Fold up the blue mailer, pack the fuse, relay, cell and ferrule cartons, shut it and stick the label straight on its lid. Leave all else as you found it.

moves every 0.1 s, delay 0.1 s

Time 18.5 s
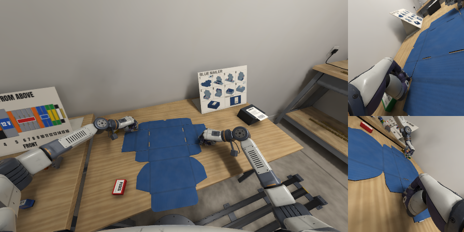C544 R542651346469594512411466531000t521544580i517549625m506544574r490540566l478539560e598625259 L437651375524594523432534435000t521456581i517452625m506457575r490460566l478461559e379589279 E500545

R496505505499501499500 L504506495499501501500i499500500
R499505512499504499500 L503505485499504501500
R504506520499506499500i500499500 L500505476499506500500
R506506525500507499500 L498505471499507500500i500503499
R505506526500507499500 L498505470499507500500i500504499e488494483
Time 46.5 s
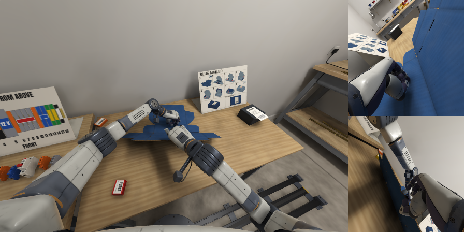C545 R500615330488585552434455560015t516526606i517570607m506543574r490540566l478539560e582631259 L503649380519598498403518484000t521456580i517451624m506457575r490460566l478461559e431593311 E500545

R500501502t500499500 Li499496502
R500497507504500500500t500499500
R500488517510500500500
R501484523514500500500 Li499497501
R500486523514500500500t500499500 Li499496501
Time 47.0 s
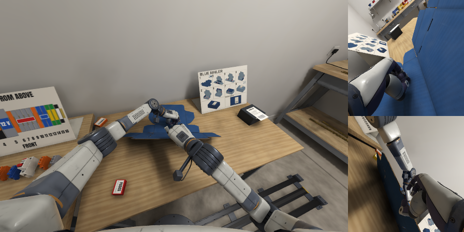C545 R500612333488581557434451556017t517525606i517570607m506543574r490540566l478539560e582631260 L503649380519598498403518484000t521456580i517451625m506457575r490460566l478461559e431593311 E500545

R500491520511500500500 Li499496501
R500495518507500501500
R501502512502500501500
R500509502498500500500
R500518490494500500500 Li499494502
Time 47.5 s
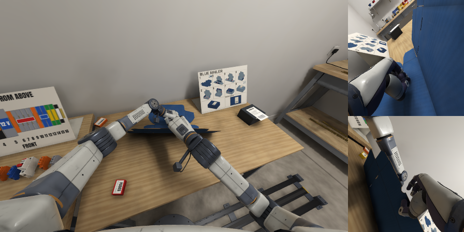C545 R500607342488571570434442548018t517524606i517570607m506543574r490540566l478539560e583630262 L503650380519598498403518484000t521456580i517453624m506457575r490460566l478461559e431593311 E500545

R500528478491500500500
R501535471488500500500
R500540471487499500500 Li499495501
R500542475488499500500t499501500
R500544479488500500500
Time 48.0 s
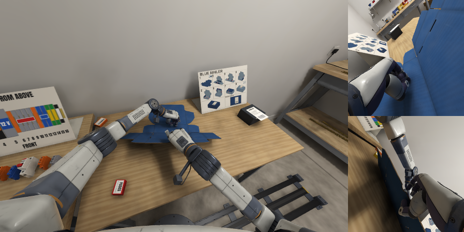C545 R500620332488580559434449555018t517524606i517570607m506543574r490540566l478539560e585632251 L503649380519598498403518484000t521456580i517452625m506457575r490460566l478461559e431593311 E500545

R500544482488500500500 Li498494502
R500542487490500500500 Li498493502
R500532492493500500500
R500516497t501500500
hold
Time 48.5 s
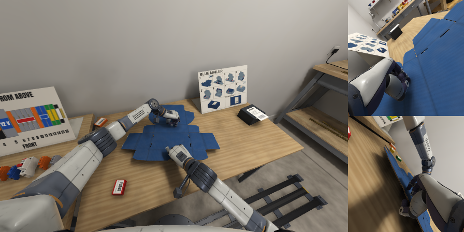C545 R500643321488590542434461564017t516525606i517570607m506543574r490540566l478539560e587632241 L503650380519598498403518484000t521456580i517452625m506457575r490460566l478461559e431593311 E500545

hold
hold
L495494490502501498500
L489480479505502495500e455504486
L481473466509503491500i500501500
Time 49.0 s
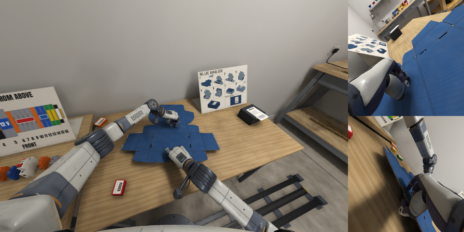C545 R500644320488590541434462564017t517525606i517570607m506543574r490540566l478539560e587632239 L501648377520598500403520485000t521456580i516448626m506457575r490460566l478461559e428594309 E500545

L477478456511503489500i501504499
R500500499 L479490454509504489500
L484501459507504489500i500503499
L488510465505504490500
L490514470504504492500e482514472
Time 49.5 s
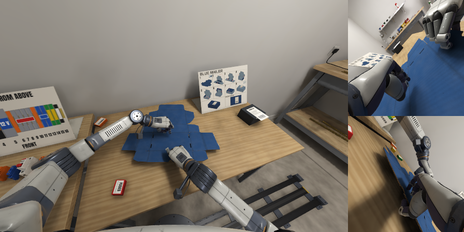C545 R500644320488590541434462564017t517525606i517570607m506543574r490540566l478539560e588632240 L494641359536592513407537495000t521456580i517451625m506457575r490460566l478461559e401600293 E500545

L493517480
L496519489500501498500
L499519496
Rt499500500 L500521497
L501519498i500501500
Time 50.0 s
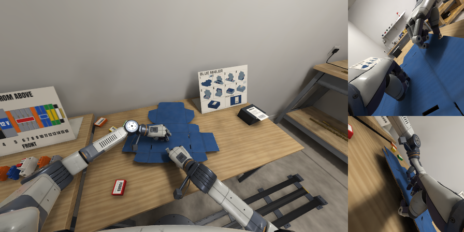C545 R500644320488590541434462564018t518523607i517570607m506543574r490540566l478539560e587632240 L491647350544588515411545499000t521456580i517451625m506457575r490460566l478461559e397606284 E500545

hold
Rt498503497
hold
hold
Li500501500
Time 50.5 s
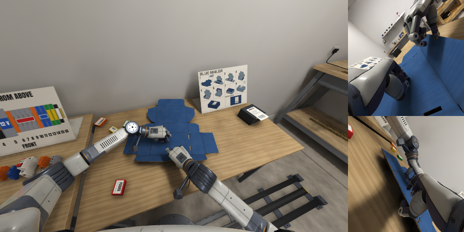C545 R500644321488590542434461564019t518523607i517570607m506543574r490540566l478539560e587632240 L491649350545588515411545499000t521456580i517451625m506457575r490460566l478461559e398607283 E500545

Rt498503497 Li500502500
Rt498504497
hold
R501498502
R503494506500499499500
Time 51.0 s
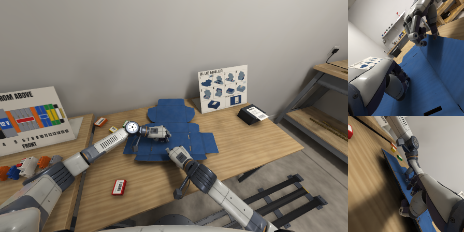C545 R500644321488590542434461564018t517524606i517570607m506543574r490540566l478539560e587632240 L491649350545588515411545499000t521456580i517451625m506457575r490460566l478461559e398607283 E500545

R506490512500498499500 L500510499
R506488518498497501500
R506488522497497503500
R505491525496495504500t498502499 Li501504499
R505493527496494505500
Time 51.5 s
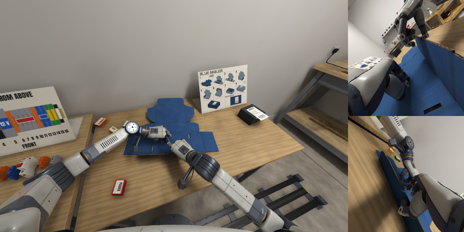C545 R502639328483590539432461562017t518525606i517570607m506543574r490540566l478539560e591630248 L491650350544588515411545499000t521456580i517449625m506457575r490460566l478461559e398607283 E500545

R505498529495494506500 Li501505498
R505504530495494506500 Li501507498
R505510529495493506500t497502500
R506513526495494506500t497501500 Li502509497
R505511517497496504500t497500501 Li501508497
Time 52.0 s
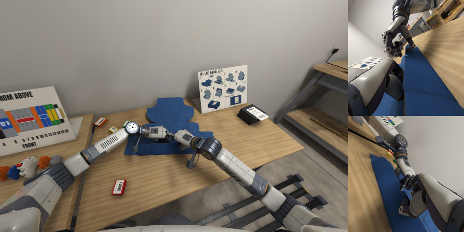C545 R503640341470591529430458557015t517526605i517570607m506543574r490540566l478539560e598623263 L491650350544588515411545499000t521456580i517448626m506457575r490460566l478461559e398607283 E500545

R503505505499499501500 Li502509497
R503494484503504495500t498499501 L500508498
R506481464505508492500t498498501
R511468460500503498500 Li501510496
R516462468494494507500t500498501 Li501510496
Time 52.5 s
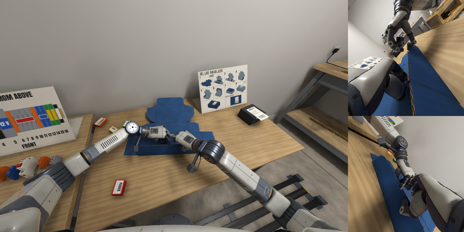C545 R505635334474591533430459559016t515525606i517570607m506543574r490540566l478539560e599624259 L491650350545588515411545499000t521456580i517450625m506457575r490460566l478461559e398607283 E500545

R513474483493492508500 Li502511496
R506490494t502499500 Li502510496
Rt502500500 Li502510496
hold
Li502511496
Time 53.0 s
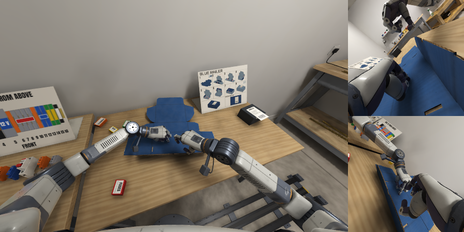C545 R509626327465590525430457557017t517524607i517570607m506543574r490540566l478539560e609617258 L491650350545588515411545499000t521456580i517450625m506457575r490460566l478461559e398607283 E500545

hold
hold
R499501500
hold
hold
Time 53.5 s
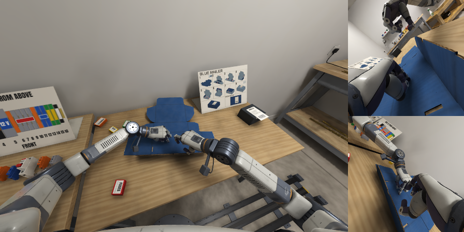C545 R509627327465590525429457557017t517524607i517570607m506543574r490540566l478539560e608617258 L491650350545588515411545499000t521456580i518452625m506457575r490460566l478461559e398607283 E500545

hold
Rt503501501i500502502m500500501
Rt523513503i499517508m499501515r500500502
Rt542532497i501540508m497524543r499506531l500499511
Rt545549483i507559494m497575545r494545554l493519539
Rt525557470i509553482m499605510r494590536l484560539
Rt498550469i508527486m501582483r494592501l480581511
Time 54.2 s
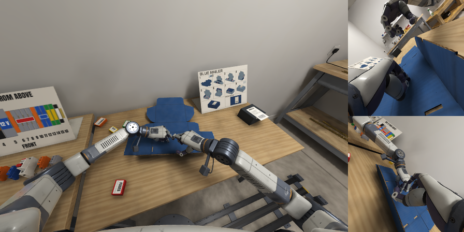C545 R509627327465590525429458557023t559553605i518612616m504570620r489548601l479539577e608617258 L491650350545588515411545499000t521456580i518452625m506457575r490460566l478461559e398607283 E500545

Rt489531480i504509492m501538478r497558478l485560488
Rt493513489i501501499m500505496r500512492l496525485
Rt496496504i495483515m500479515r500495504l500506494
Rt493480513i491450527m499431519r502460517l503484510
Rt483465514i492422523m501403486r505418499l510446513
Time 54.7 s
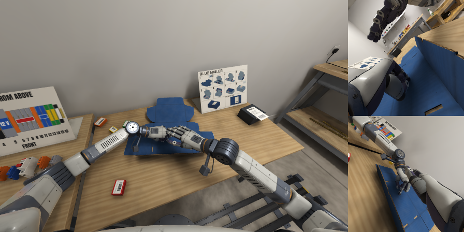C545 R509627327465590525429457557027t561602573i526639601m504649606r483637605l458619589e608617258 L491650350545588515411545499000t521456580i518452625m506457575r490460566l478461559e398607283 E500545

Rt472457504i497430508m502423455r506415463l517424485 Li501511495
Rt472463495i501456497m502464457r505448450l514442461
Rt481477495i501485497l511476464
Rt489489495i500497499m501498493 Li502512495
Rt495497497i500498500m500500495r500500494l501500494
